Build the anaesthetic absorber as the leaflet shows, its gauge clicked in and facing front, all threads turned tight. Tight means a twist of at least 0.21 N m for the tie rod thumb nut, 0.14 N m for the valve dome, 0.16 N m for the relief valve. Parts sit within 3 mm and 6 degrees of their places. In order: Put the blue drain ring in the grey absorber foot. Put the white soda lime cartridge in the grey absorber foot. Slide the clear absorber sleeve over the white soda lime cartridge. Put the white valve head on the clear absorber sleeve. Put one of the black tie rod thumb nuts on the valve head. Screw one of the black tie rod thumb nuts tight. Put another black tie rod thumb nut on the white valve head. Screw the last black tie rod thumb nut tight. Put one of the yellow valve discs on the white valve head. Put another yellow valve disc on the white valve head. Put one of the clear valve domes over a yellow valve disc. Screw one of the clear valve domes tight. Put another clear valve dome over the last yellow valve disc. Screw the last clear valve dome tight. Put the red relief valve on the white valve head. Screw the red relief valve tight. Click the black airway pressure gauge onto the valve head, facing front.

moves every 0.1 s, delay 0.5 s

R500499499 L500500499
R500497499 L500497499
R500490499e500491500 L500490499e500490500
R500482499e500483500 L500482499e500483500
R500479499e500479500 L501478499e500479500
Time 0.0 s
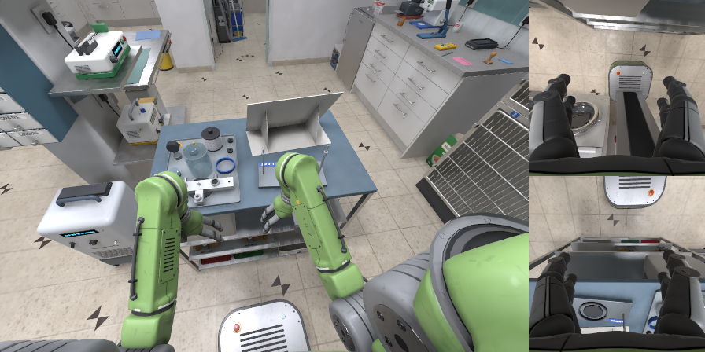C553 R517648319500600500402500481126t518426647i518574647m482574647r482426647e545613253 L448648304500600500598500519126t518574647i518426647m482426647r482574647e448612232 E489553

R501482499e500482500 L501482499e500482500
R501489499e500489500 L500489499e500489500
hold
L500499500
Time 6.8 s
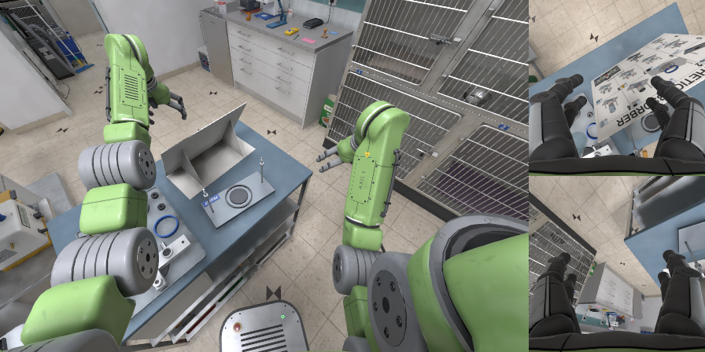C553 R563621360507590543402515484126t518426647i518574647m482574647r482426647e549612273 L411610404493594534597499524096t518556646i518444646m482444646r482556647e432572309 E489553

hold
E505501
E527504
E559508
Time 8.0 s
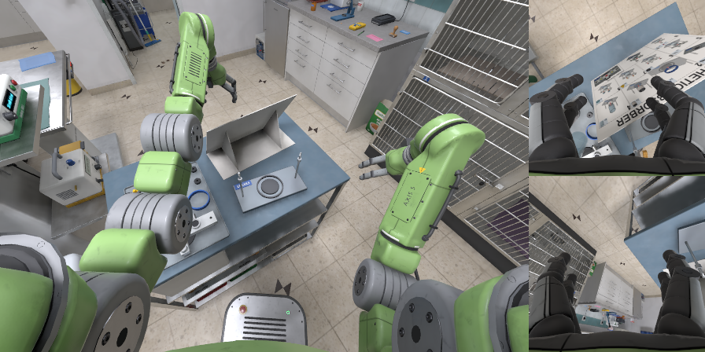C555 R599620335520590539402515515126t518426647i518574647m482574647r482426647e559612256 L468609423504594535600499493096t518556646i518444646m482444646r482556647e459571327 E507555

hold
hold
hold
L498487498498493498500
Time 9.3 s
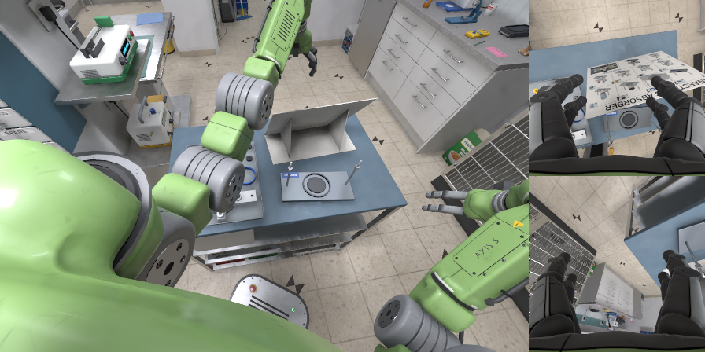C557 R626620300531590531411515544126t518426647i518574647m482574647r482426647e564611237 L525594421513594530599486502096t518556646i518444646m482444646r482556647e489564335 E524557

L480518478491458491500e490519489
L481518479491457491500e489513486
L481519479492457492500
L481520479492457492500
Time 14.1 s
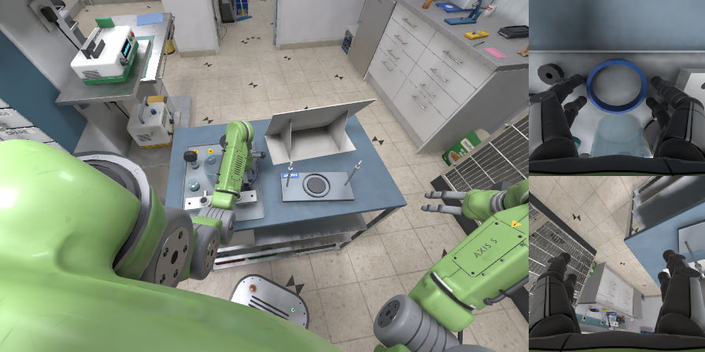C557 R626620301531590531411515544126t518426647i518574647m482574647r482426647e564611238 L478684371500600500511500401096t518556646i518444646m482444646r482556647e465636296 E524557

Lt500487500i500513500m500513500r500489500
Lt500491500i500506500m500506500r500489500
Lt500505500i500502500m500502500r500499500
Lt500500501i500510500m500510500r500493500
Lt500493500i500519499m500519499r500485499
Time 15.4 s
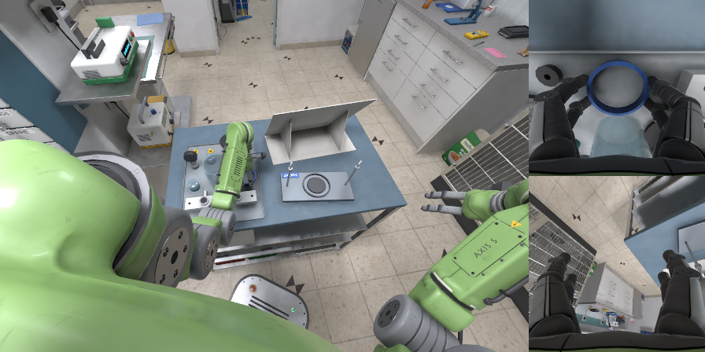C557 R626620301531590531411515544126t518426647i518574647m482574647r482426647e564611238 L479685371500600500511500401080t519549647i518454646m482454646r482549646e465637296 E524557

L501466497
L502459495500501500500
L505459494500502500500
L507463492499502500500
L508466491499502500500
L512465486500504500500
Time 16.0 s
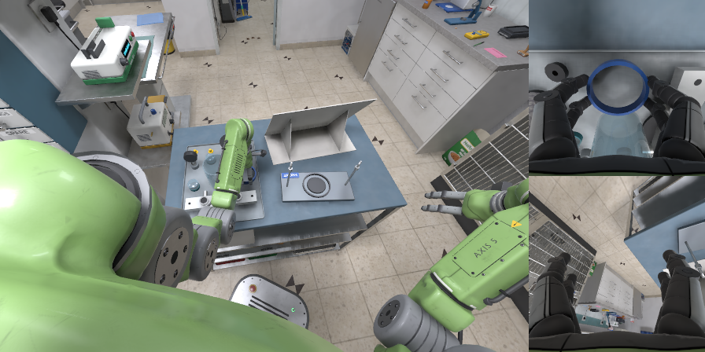C557 R626620301531590531411515544126t518426647i518574647m482574647r482426647e564611238 L479679371500600500511500401080t519549647i518454646m482454646r482549646e465636297 E524557

L519462478500507500500
L528464469500510500500
L536475461500513500500
L541489457500516500500
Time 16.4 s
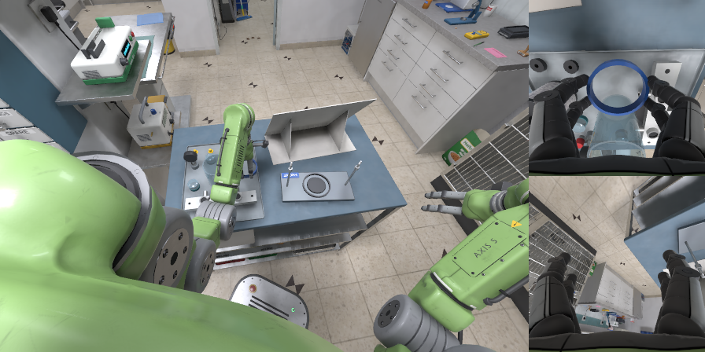C557 R626620301531590531411515544126t518426647i518574647m482574647r482426647e564611238 L481663368500600500508500400080t519549647i518454646m482454646r482549646e466630298 E524557

Re501501501 L543501456500517500500e503495473
L544510457500518499500e502500477
L546514459499519499500e504505482
L548517466499518499500e509509493
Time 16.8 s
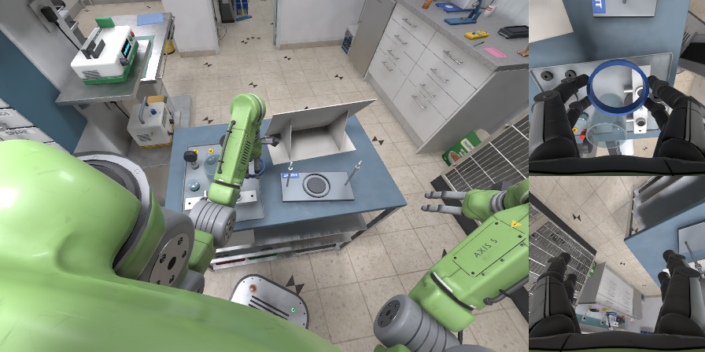C557 R626620301531590531411515544126t518426647i518574647m482574647r482426647e565611238 L490649358500600500497500400080t519549647i518454646m482454646r482549646e467616291 E524557

L551516476500517499500
L551516489500514499500
L550514505500509499500
L547513522500505499500
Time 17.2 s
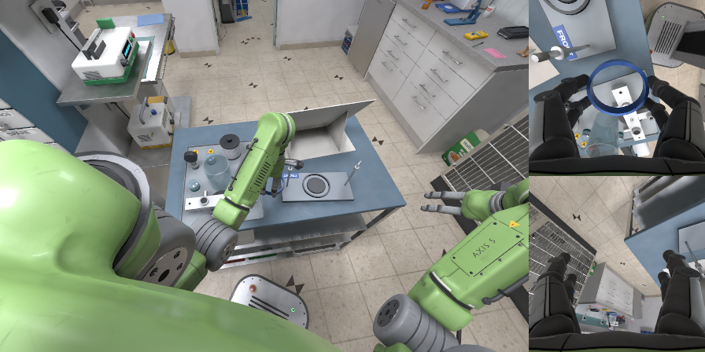C557 R626621301531590531411515544126t518426647i518574647m482574647r482426647e565612239 L508652340499600501472500404080t519549647i518454646m482454646r482549646e469614280 E524557

L543511537500501498500
L539511545500499498500
L534515547501498498500
L528520540501498498500
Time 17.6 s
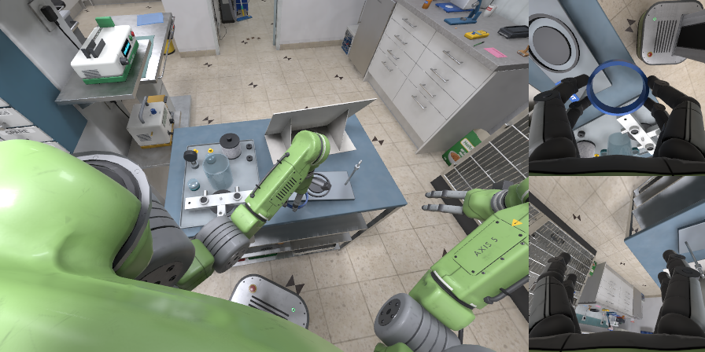C557 R626620301531590531411515544126t518426647i518574647m482574647r482426647e565611239 L529658332499600500451500413080t519549647i518454646m482454646r482549646e475617279 E524557

L519524529
L511523518502499498500
L505519510
L501512505
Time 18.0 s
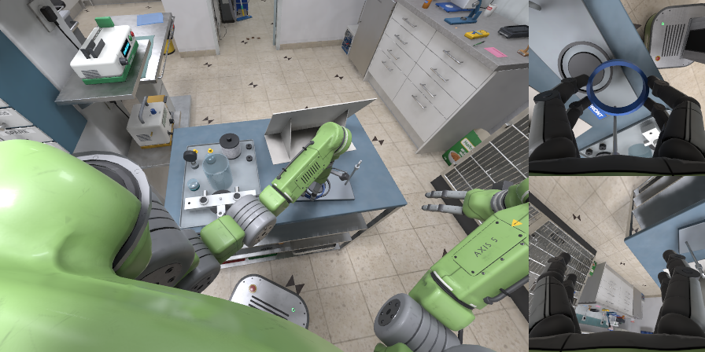C557 R626620301531590531411515544126t518426647i518574647m482574647r482426647e564611238 L546664346498600499450498413080t519549647i518454646m482454646r482549646e490616293 E524557

L500505502
hold
hold
hold
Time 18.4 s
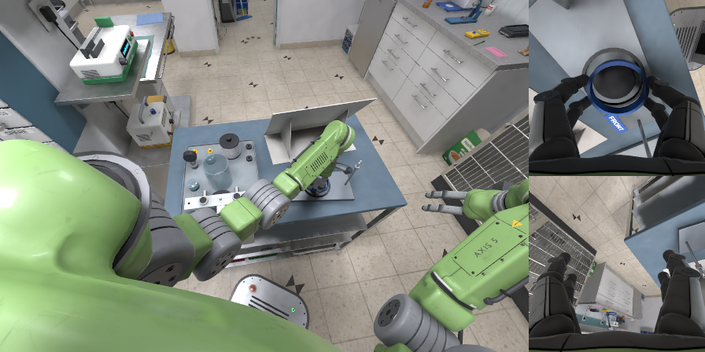C557 R626620300531590531411515544126t518426647i518574647m482574647r482426647e564611238 L554674357499600499451499413080t519549647i518454646m482454646r482549646e499614303 E524557

hold
hold
L498498500
hold
hold
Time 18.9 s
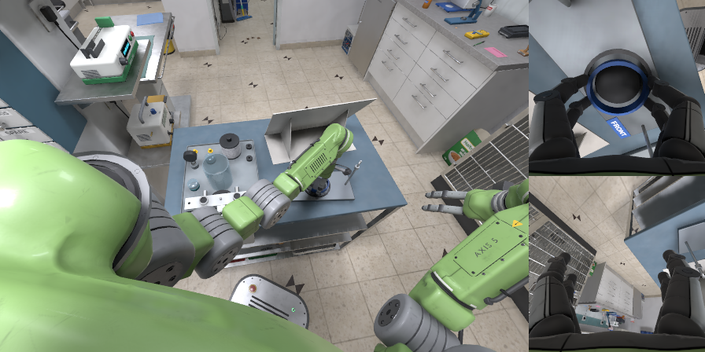C557 R626620301531590531411515544126t518426647i518574647m482574647r482426647e564611238 L555677358500600500452500412080t519549647i518454646m482454646r482549646e499615303 E524557

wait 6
L499500499
L499502499
L499504499
L498505499499500501500
L498504499
L499502500500500500500
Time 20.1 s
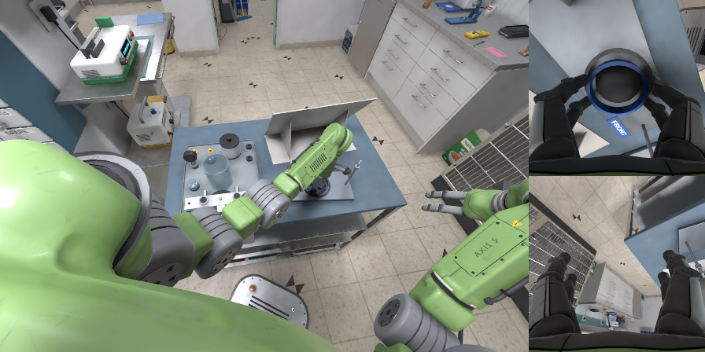C557 R626620301531590531411515544126t518426647i518574647m482574647r482426647e564611238 L555676358500600500452500412080t519549647i518454646m482454646r482549646e499615303 E524557

L499500500
L499500500
hold
L499500499
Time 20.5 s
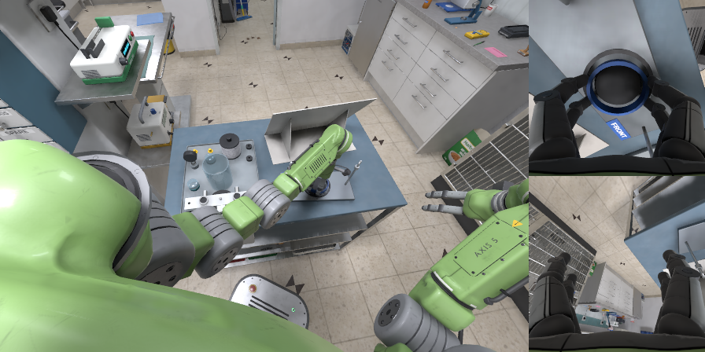C557 R626620301531590531411515544126t518426647i518574647m482574647r482426647e564611238 L554678358500600500452499412080t519549647i518454646m482454646r482549646e500615304 E524557

hold
Li501521498m501520498r501476498
Li501521498m501520498r501476498
Li501521498m501520498r501476498
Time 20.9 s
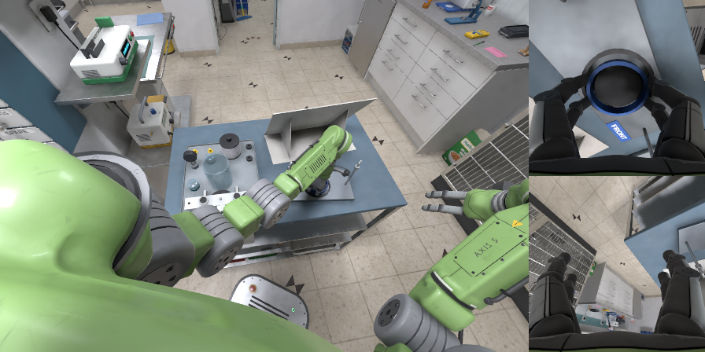C557 R626620301531590531411515544126t518426647i518574647m482574647r482426647e564611238 L554679358500600500452499413080t519549647i518454646m482454646r482549646e500615304 E524557

Li501521498m501520498r501476498
Li501521498m501520498r501476498
Li501521498m501520498r501476498
Lt499493500i501513500m501512500r501485500
Lt500499500i500502500m500502500r500498500
Lt500501500i500499500m500499500r500501500
Lt500501500i500498500m500499500r500501500
Lt500502500i500498500m500498500r500501500
Lt500502500i500497500m500497500r500502500
Lt500506500i500492500m500491500r500506500
Lt500504500i500491500m500490500
Li500491500m500491500r500503500
Li500497500m500497500r500499500
Li500501500m500501500
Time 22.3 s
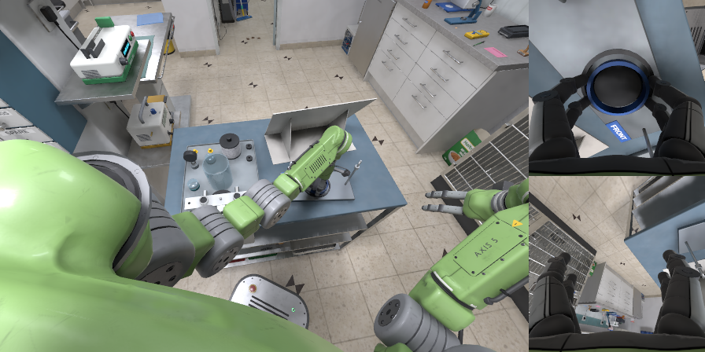C557 R626620301531590531411515544126t518426647i518574647m482574647r482426647e565611238 L555679358500600500452500412084t519551647i518452646m482452646r482552646e500615304 E524557

Lr500499500
Lm500502500
hold
hold
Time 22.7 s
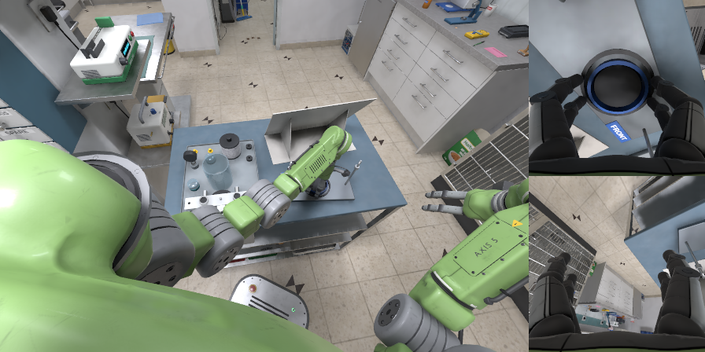C557 R626620301531590531411515544126t518426647i518574647m482574647r482426647e564611238 L554679358500600500452499412097t519556647i518443646m482443646r482557647e500615304 E524557

L499486500
L498471499
L494458499
L487454498
L478456499
L468465499
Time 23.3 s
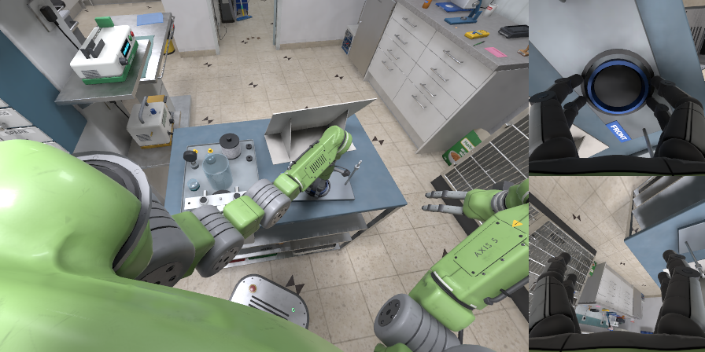C557 R626620301531590531411515544126t518426647i518574647m482574647r482426647e564611238 L554679358499600499452499412096t519556647i518444646m482444646r482556647e500615304 E524557

L456478500
L445488502
Re501501501 L440495509e469497493
L440497518
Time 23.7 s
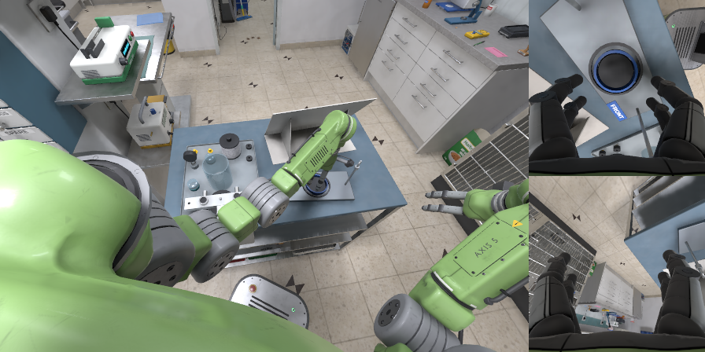C557 R626620301531590531411515544126t518426647i518574647m482574647r482426647e564611238 L551662358500600500452500413096t519556647i518444646m482444646r482556647e498612303 E524557

L442498525
L444499529
L446497532
L447496534
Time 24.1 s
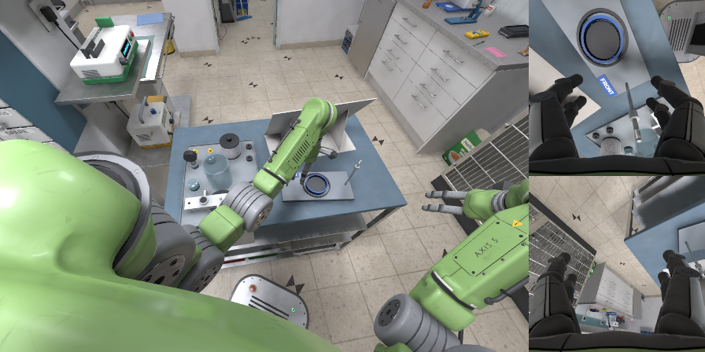C557 R626620301530590531411515543126t518426647i518574647m482574647r482426647e564612238 L533653358501600500452500413096t519556647i518444646m482444646r482556647e488612300 E524557

Re499497499 L448497535e491497512
L448497536
L449497537
L450497537
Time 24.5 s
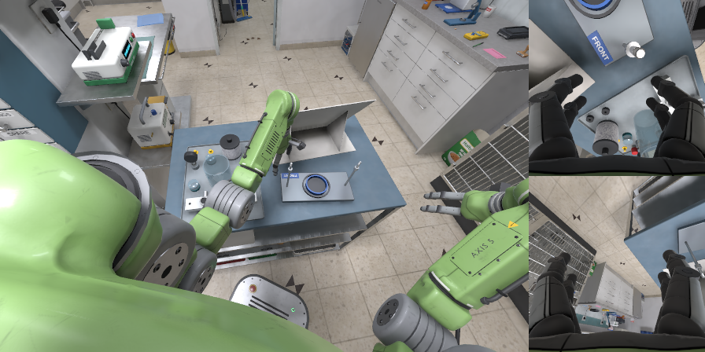C557 R626621301531590531411515544126t518426647i518574647m482574647r482426647e565613239 L509654369500600499452500413096t519556647i518444646m482444646r482556647e478611301 E524557

L452499536501500500500
L455500533
L462502528
L469504523
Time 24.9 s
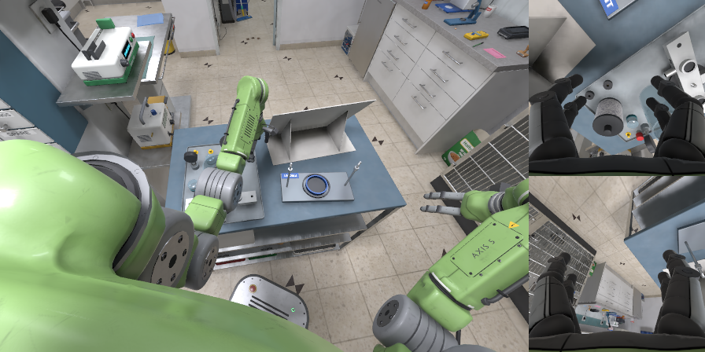C557 R626621301531590531411515544126t518426647i518574647m482574647r482426647e564612238 L488653385500600499452499413096t519556647i518444646m482444646r482556647e471609310 E524557

L478507516
L486508509
L494505503
hold
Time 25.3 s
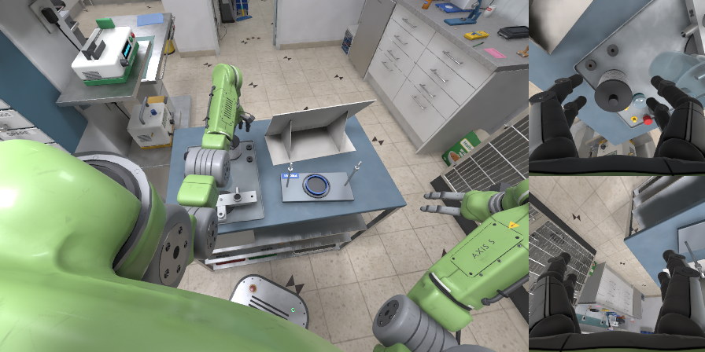C557 R626621301531590531411515544126t518426647i518574647m482574647r482426647e565612238 L468653399500600499452499413096t519556647i518444646m482444646r482556647e464603322 E524557

L501499499
hold
hold
hold
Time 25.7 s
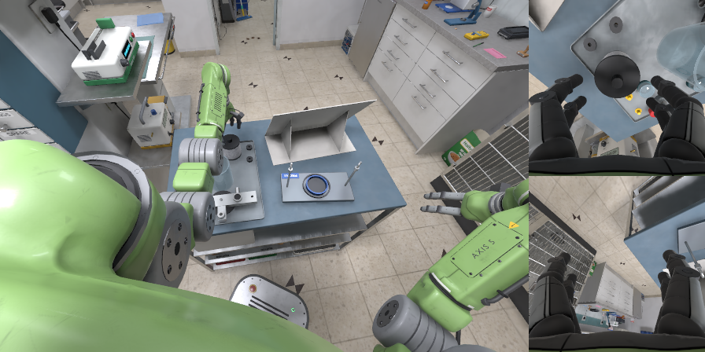C557 R626621300531590531411515544126t518426647i518574647m482574647r482426647e565612238 L460656406500600499452499413096t519556647i518444646m482444646r482556647e459601329 E524557

hold
hold
hold
L501507497
L501515495
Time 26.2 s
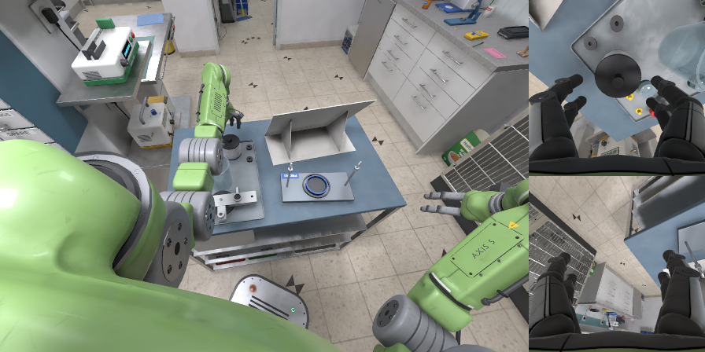C557 R626621301531590531411515544126t518426647i518574647m482574647r482426647e565612238 L460656406500600500452500413096t519556647i518444646m482444646r482556647e459601329 E524557

L501519496
L501519498
L500516499
L500513498
L500509498
L500507498
